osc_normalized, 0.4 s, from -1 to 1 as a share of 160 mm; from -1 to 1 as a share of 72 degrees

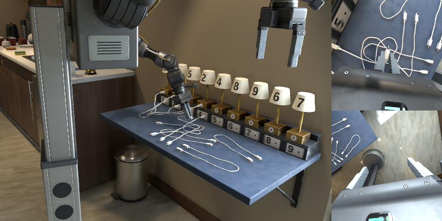R 417 -434 492, 0 0 -100, 0 -100 0, 110. L 519 246 83, 26 -37 -89, -82 -57 0, 12. Base. Camera -110 -1039 604, 34 88 -33, 94 -35 3

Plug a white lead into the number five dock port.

[0.000, 0.000, 0.000, 0.000, 0.000, 0.000, -1.00, 0.168, -0.043, 0.001, 0.001, 0.001, 0.235, 1.00, 0.000, 0.000, 0.000]
